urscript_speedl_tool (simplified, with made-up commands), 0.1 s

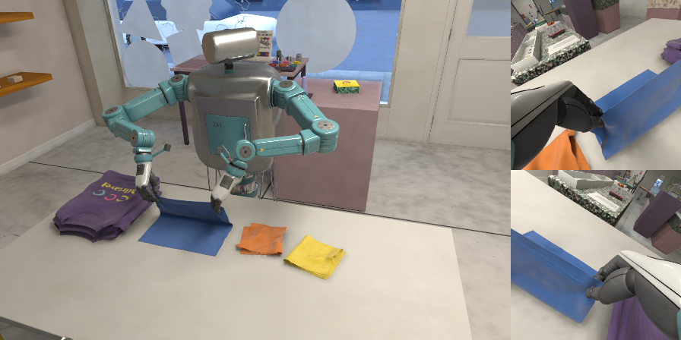R -388 712 1113, 27 96 4, -29 12 -95, 0, tips 16 41 125, 22 52 126, 5 45 124. L -160 706 1037, -27 93 26, 38 -15 91, 0, tips 13 -44 124, 22 -49 125, 4 -49 127. Base. Camera 1618, -2 48 88, 100 4 0

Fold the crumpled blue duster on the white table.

right: speedl(in_tool([-0.005, 0.101, 0.022, 0.18, -0.02, 0.02]), a=5)
right: rq_move(255)
right: set_thumb([0.000, 0.000, 0.000])
right: set_index([0.000, 0.000, 0.000])
right: set_middle([0.000, 0.000, 0.000])
left: speedl(in_tool([-0.016, -0.105, 0.019, -0.19, -0.01, -0.02]), a=5)
left: rq_move(255)
left: set_thumb([0.000, 0.000, 0.000])
left: set_index([0.000, 0.000, 0.000])
left: set_middle([0.000, 0.000, 0.000])
set_base([0.000, 0.000, 0.00])
